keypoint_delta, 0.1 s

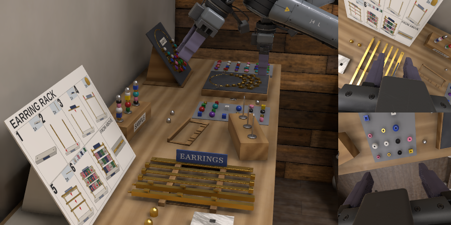R 322 481 1661, 0 100 0, 22 0 98, 94. L 41 315 1214, -57 82 -3, -5 0 100, 40. Base. Camera 655, 0 36 93, 100 -1 0

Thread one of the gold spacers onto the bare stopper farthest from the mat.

R501506499 L500500500 B500500500
